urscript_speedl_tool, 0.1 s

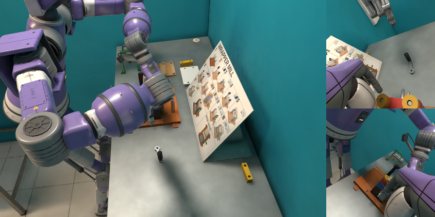R -96 645 602, 0 100 0, -35 0 94, 26, tips 15 19 124, 15 75 125, 7 43 74, -10 40 66. L -86 721 789, 0 100 0, -64 0 77, 22, tips 15 -21 124, 15 -73 125, 6 -43 74, -10 -40 66. Base. Camera 878, -5 71 70, 100 7 0

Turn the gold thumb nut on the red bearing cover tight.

speedl(in_tool([0.000, 0.000, 0.000, 0.00, 0.00, 0.00]), a=5) # right
rq_move(187) # right
set_thumb([0.000, 0.000, 0.000]) # right
set_index([0.000, 0.000, 0.000]) # right
set_middle([0.000, 0.000, 0.000]) # right
set_ring([0.000, 0.000, 0.000]) # right
speedl(in_tool([0.000, 0.000, 0.000, 0.00, 0.00, 0.00]), a=5) # left
rq_move(212) # left
set_thumb([0.000, -0.030, 0.000]) # left
set_index([0.000, 0.030, 0.000]) # left
set_middle([0.000, 0.000, 0.000]) # left
set_ring([0.000, 0.000, 0.000]) # left
set_base([0.000, 0.000, 0.00])
